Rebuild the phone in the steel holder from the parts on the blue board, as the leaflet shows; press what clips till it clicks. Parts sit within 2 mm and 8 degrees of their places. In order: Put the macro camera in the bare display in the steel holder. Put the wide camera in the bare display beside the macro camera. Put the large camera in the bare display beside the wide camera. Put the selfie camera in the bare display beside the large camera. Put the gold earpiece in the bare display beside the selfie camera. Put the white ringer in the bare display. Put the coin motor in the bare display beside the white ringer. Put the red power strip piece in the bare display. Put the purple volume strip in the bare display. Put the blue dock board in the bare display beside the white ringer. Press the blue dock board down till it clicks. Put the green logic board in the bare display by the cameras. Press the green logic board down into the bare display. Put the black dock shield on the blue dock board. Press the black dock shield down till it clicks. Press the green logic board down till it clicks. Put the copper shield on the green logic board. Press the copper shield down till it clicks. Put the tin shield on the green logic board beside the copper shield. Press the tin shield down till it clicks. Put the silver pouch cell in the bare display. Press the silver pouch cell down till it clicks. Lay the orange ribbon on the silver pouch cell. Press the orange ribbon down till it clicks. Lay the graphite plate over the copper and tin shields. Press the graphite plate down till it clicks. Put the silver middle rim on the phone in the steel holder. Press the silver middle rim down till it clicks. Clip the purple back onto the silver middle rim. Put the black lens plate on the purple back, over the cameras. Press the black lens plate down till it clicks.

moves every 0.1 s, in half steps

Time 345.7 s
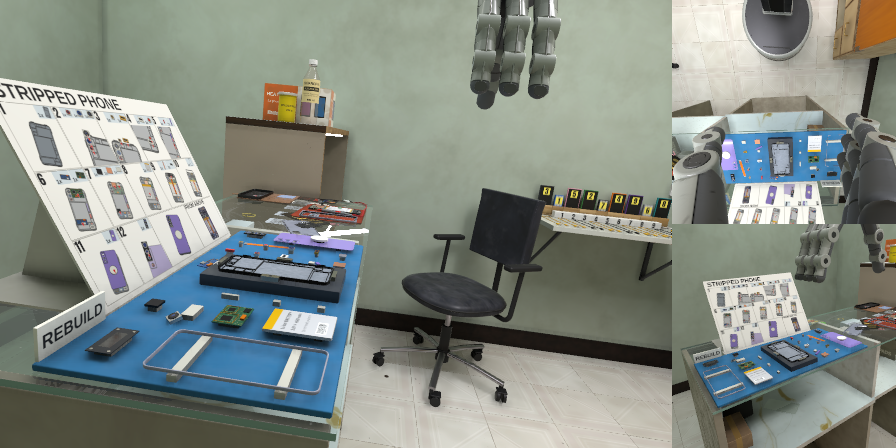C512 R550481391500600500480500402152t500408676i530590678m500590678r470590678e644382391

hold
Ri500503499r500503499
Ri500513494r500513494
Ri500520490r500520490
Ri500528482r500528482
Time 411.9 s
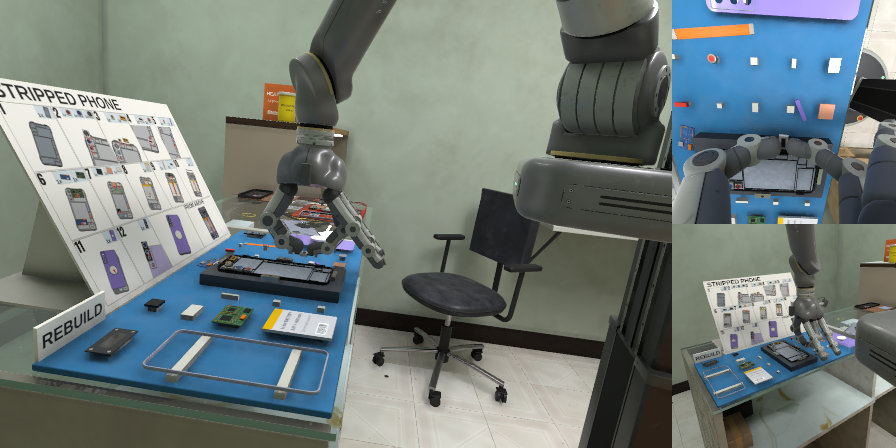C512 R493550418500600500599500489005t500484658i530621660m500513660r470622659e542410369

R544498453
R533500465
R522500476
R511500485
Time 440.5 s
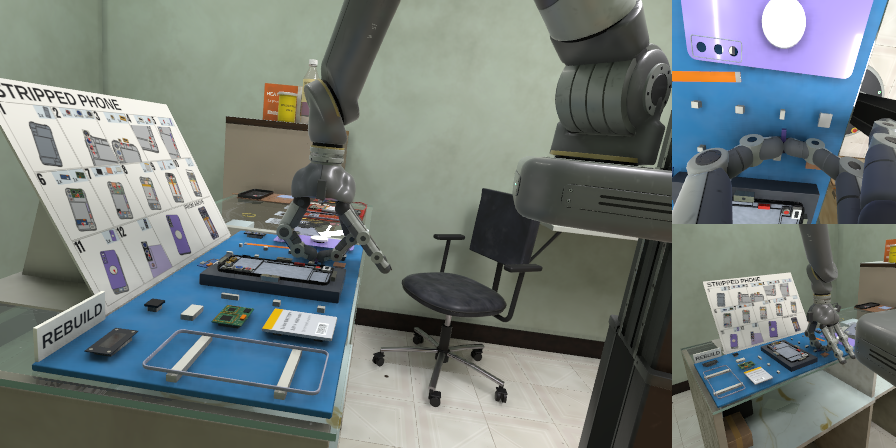C512 R497558434500600500600500496000t500487658i530618663m500510660r470621660e532413381

R500488500r500501499
R497480497501492502500
R492474491501478502500
R484472477500454500500
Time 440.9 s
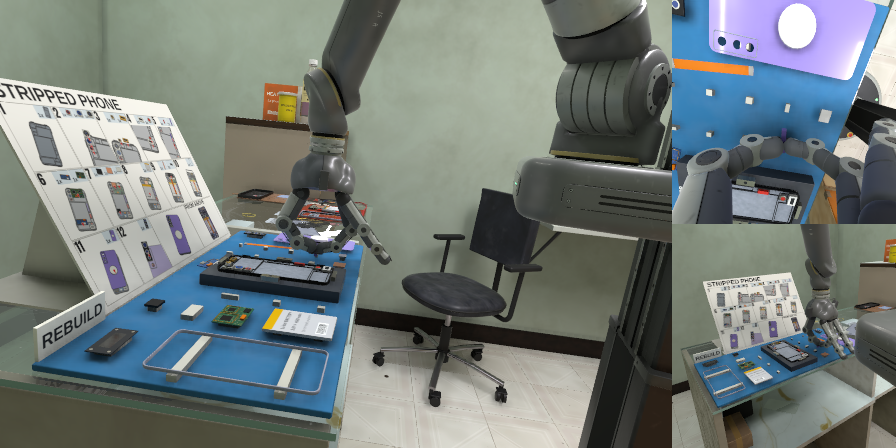C512 R496554433499600500600501504000t500487658i530618663m500510660r470620661e535410381

R476474465499430498500
R471482456500412500500
R466490453500404500500
R466496453500406500500
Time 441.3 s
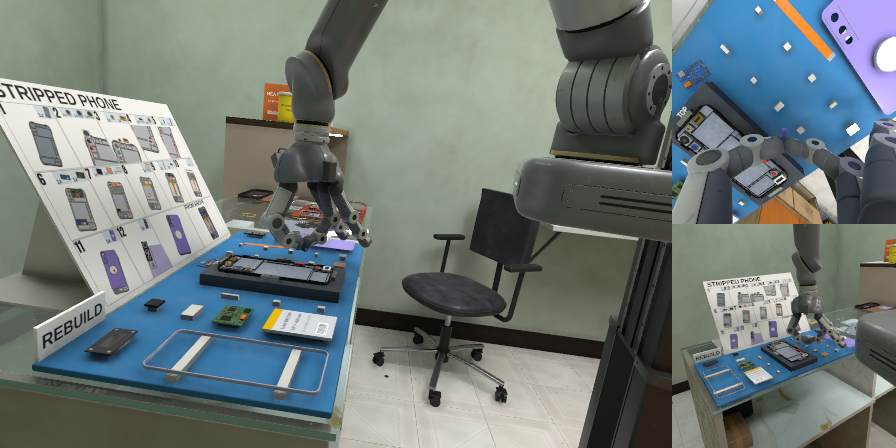C512 R490550424500600500578500563000t500487658i530618663m500510660r470620661e539405383

R467500454500410500500
R474502459500420500500
R477500467500434500500
R482500476498452501500
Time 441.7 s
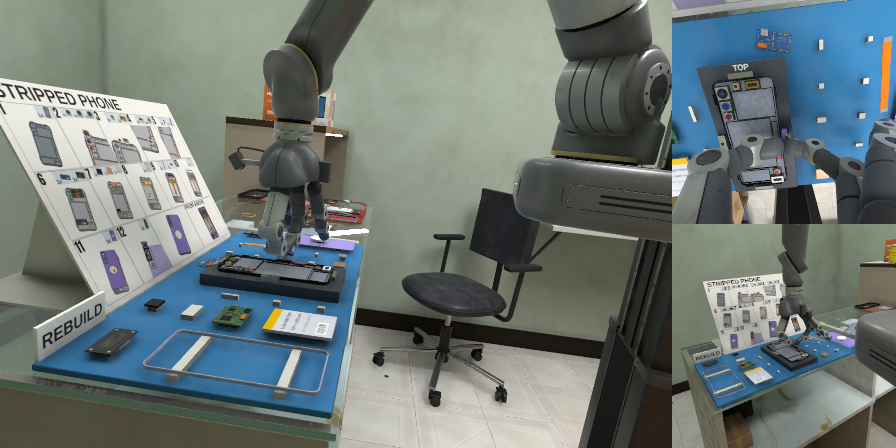C512 R483550414500600501522499598000t500487658i530618663m500510660r470620661e539404386

R489502483498468501500
R494500492500482500500
hold
hold
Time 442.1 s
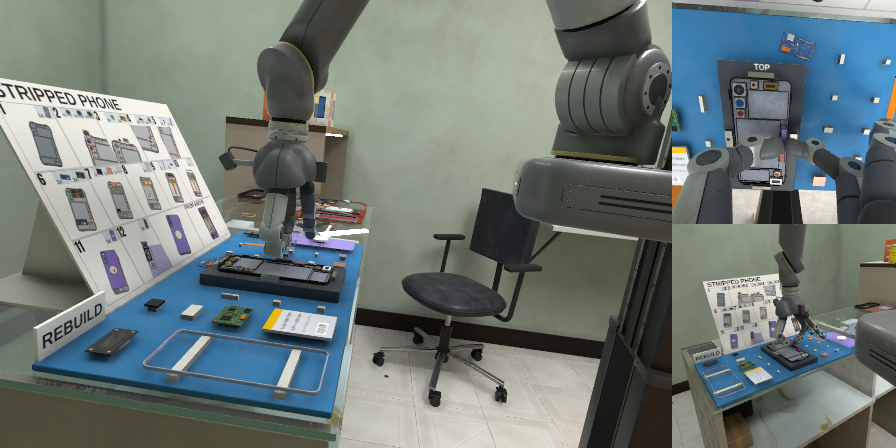C512 R482550413500600501510499599000t500487658i530618663m500510660r470620661e539404387

R502500499498500501500
hold
R500500500
hold
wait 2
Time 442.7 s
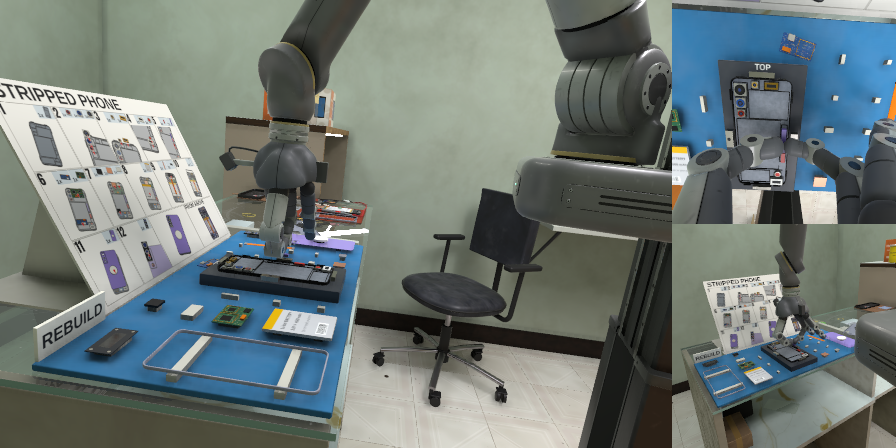C512 R482550412499600500510500600000t500487658i530618663m500510660r470620661e539404387

R501504502500500497500
R501508502
R500510500
R500510500
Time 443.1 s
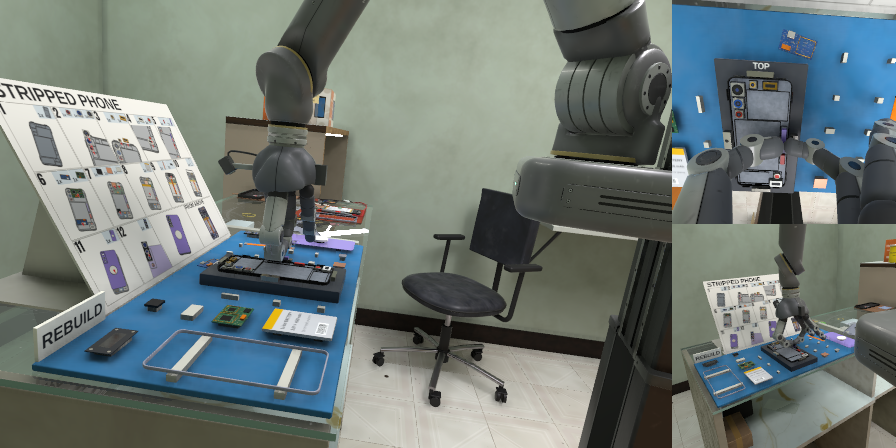C512 R482551412501600500510500600000t500487658i530618663m500510660r470620661e538405387

R501508502
Ri500503497r500502499
R500502500i500501499r500501499
Rt500499500i500501500m500501500r500499500
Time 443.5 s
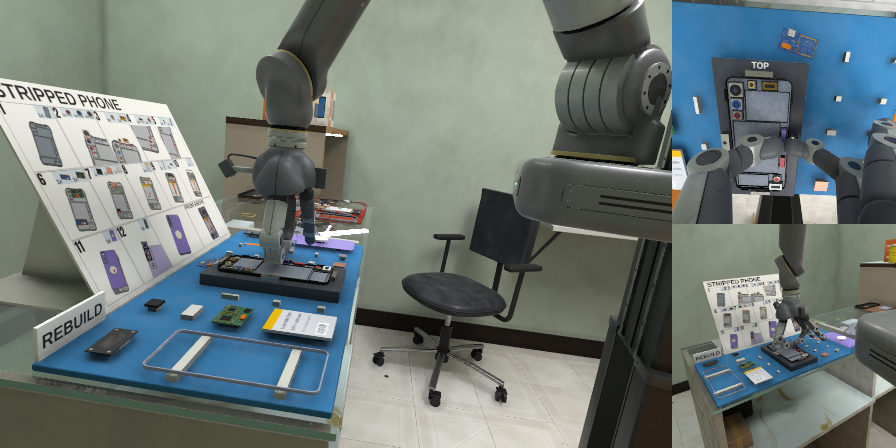C512 R482552413501600500510500600000t500487658i530616664m500510660r470620661e537405387

Rt500498500m500503500r500500501
Rt500497500r500499502
Rt500498500i500501500r500501500
Ri500501500m500502501
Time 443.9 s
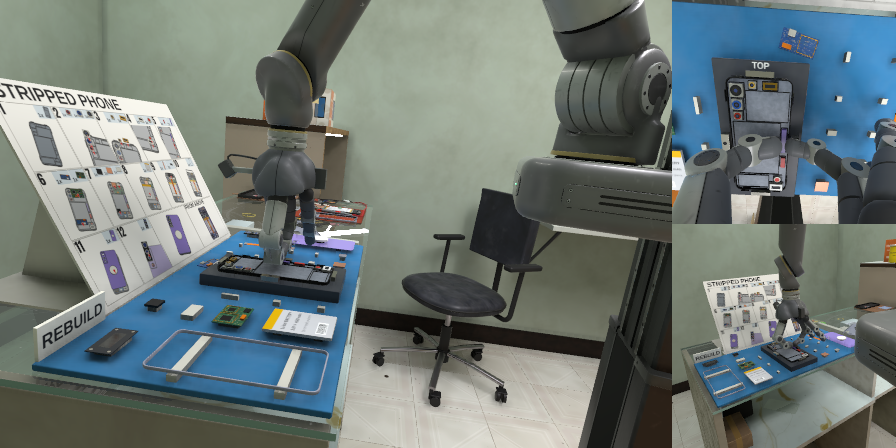C512 R482553412501600500510500600003t500485658i530618663m500511659r470620661e537405387

Rm500502501
hold
Rm500503502
Ri500499501
hold
R496496501i500499501
R486492502501502502500i500501500
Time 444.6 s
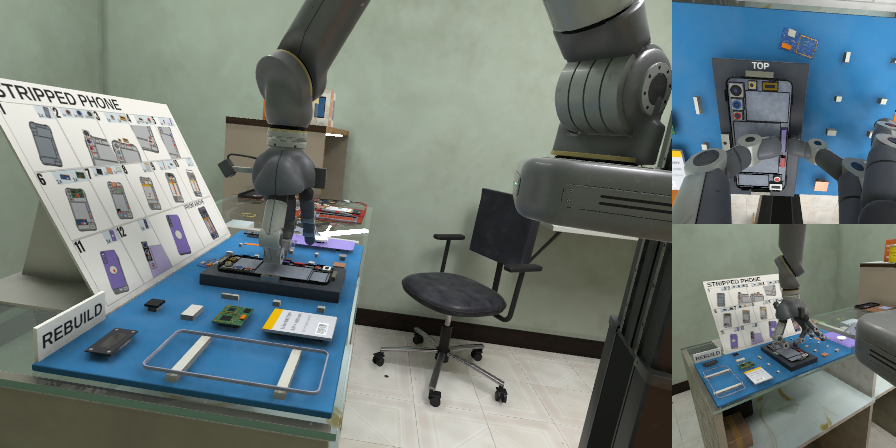C512 R482552412501600500510500600004t500485658i530617663m500512660r470620661e537405387

R466488503503506503500i500502498r500501499
R446486504504510505500t500498500i500505496m500502499r500503498
R429490505505510506500i500506495m500501499r500504497
R421498506505510506500i500505496
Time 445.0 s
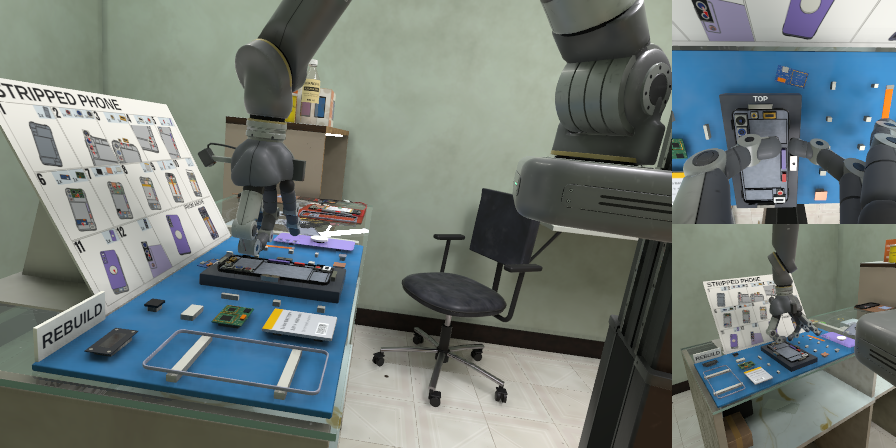C512 R470550413497600503516497599008t500484658i530619662m500515660r470622659e535409384

R426506505504508505500i500505495r500502498
R437510506504506505500
R454512504503504503500i500503497
R469512503503502503500i500503497
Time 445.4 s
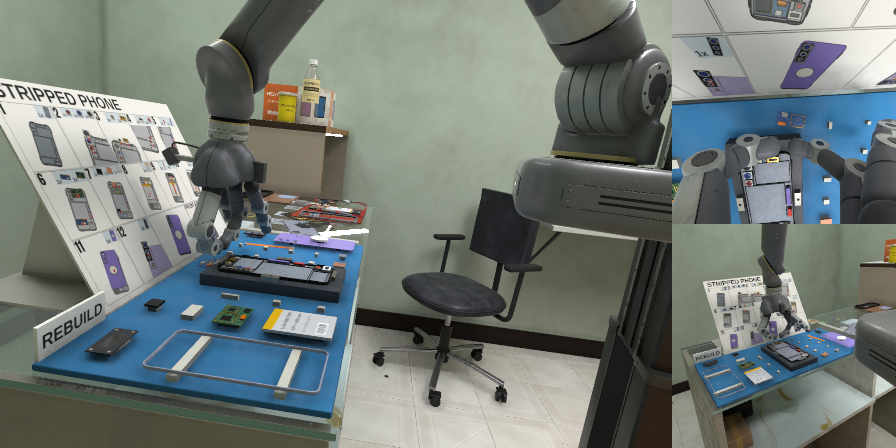C512 R456552414496600506521495598008t500483658i530620661m500515660r470624657e528417382

R481508503i500503497
R492502499i500503497
R497500500i500503497
R500500500i500503497
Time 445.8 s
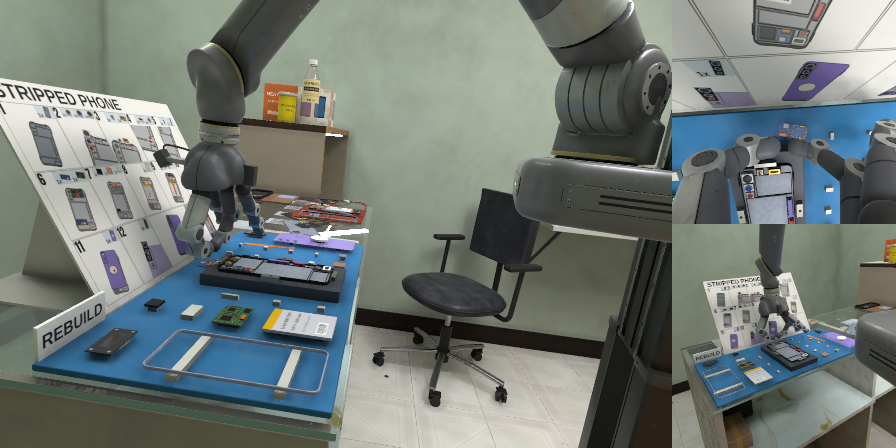C512 R454553415495600507522495597008t500483658i530619662m500515660r470624657e527419382

Ri500503497
Ri500503497
Ri500504497
hold
hold
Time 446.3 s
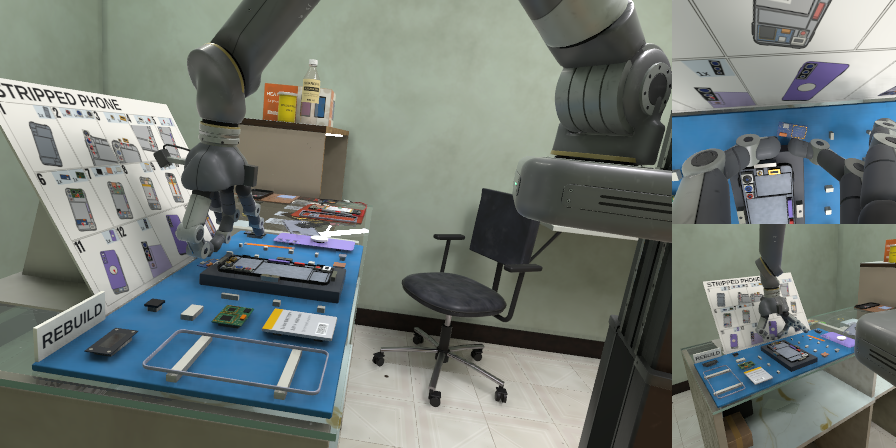C512 R454553414494600507522495598008t500483658i530618663m500515660r470624657e527419382

R501506502i500505496
R501512502i500505496
R501516502499502498500i500504496
R500516500
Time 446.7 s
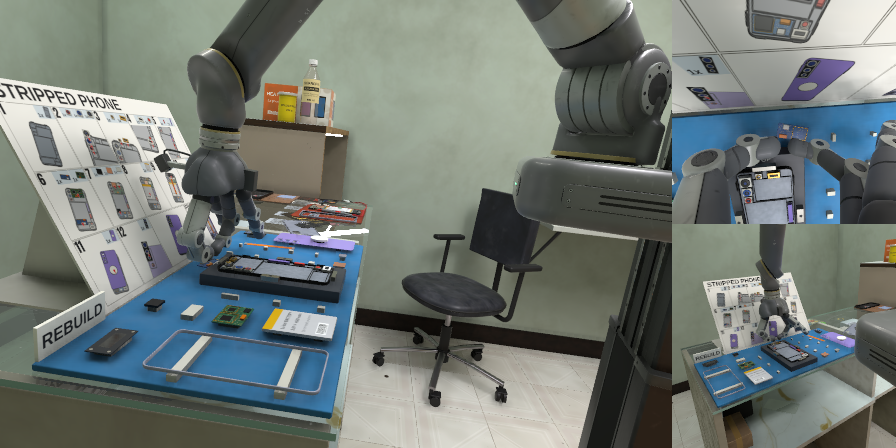C512 R454555415495600506522495597008t500483658i530623659m500515660r470624657e525420382

R500514500i500503497
R500512500i500503497
R500508500
R500506500
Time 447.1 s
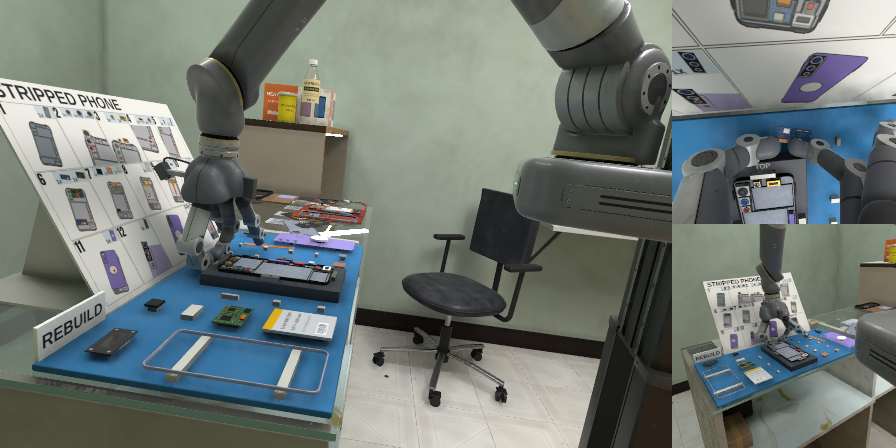C512 R454558415495600506522495597008t500483658i530621660m500515660r470624657e524422382

hold
Ri500503497
Rt500504500i500504496m500496500
Rt500505500m500495500
Rm500495500
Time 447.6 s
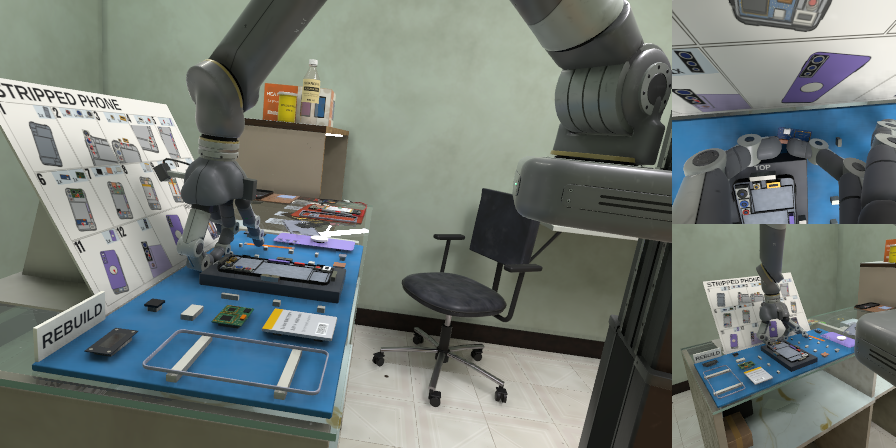C512 R454558415495600506522495597004t500485658i530620661m500513660r470624657e524422382

Rt500499500m500499500
Rt500501498i500503497m500496497r500498502
Ri500499500m500495497r500493506
Rt500503498i500498502
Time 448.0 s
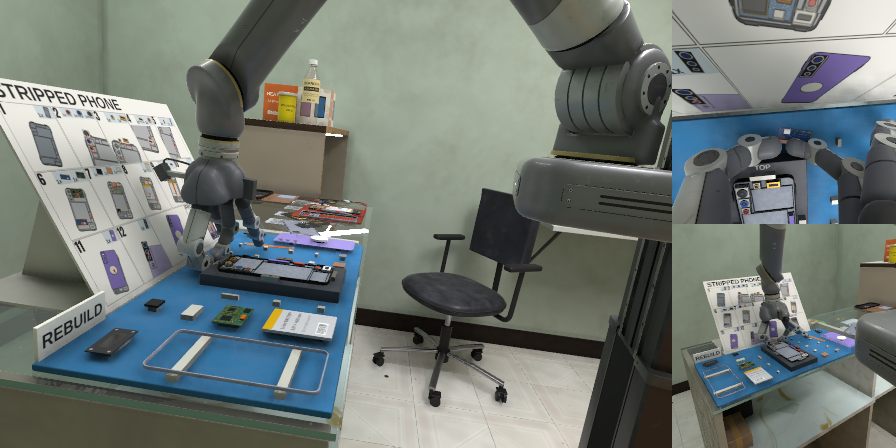C512 R454558415495600506522495597004t500485658i530618663m500512660r470623659e524422382

Ri500498502r500493506
Ri500499501r500493505
hold
hold
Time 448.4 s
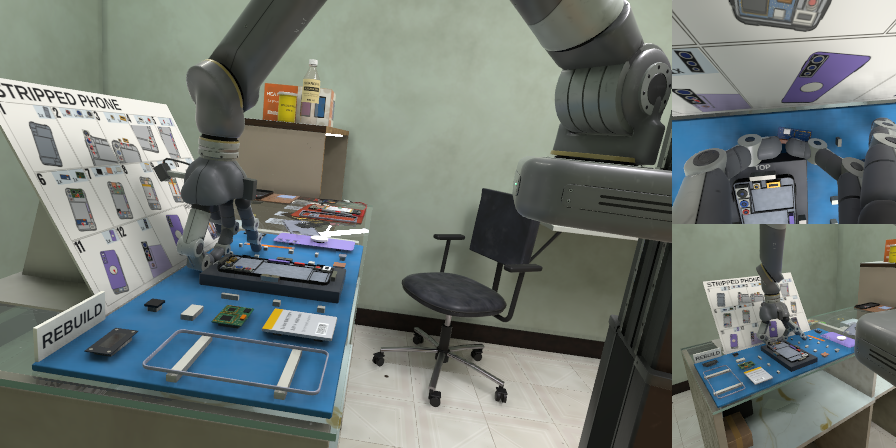C512 R454558415495600506522495597004t500485658i530615665m500512660r470613666e524422382

R500494500i500499501r500496503
R500486500r500494504
R506478501
R512472498r500498501
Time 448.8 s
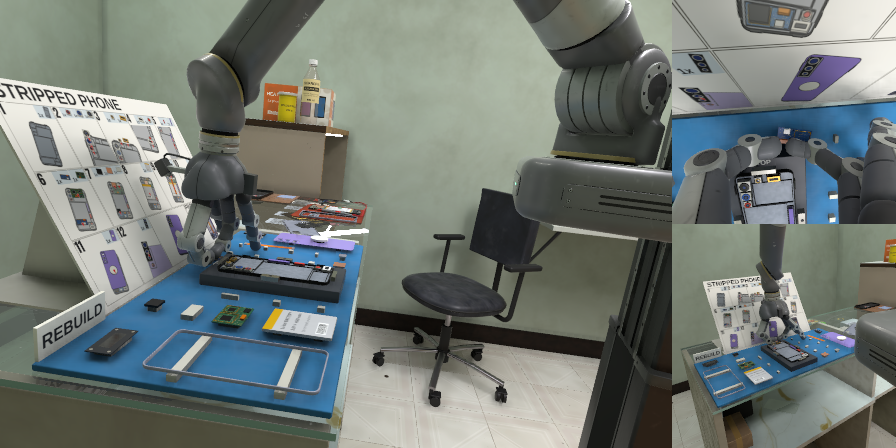C512 R454555415495600506522495597004t500485658i530614666m500512660r470608669e525420382

R520470496r500498501
R530472493500498500500
R538476489500490500500
R544482490500478500500
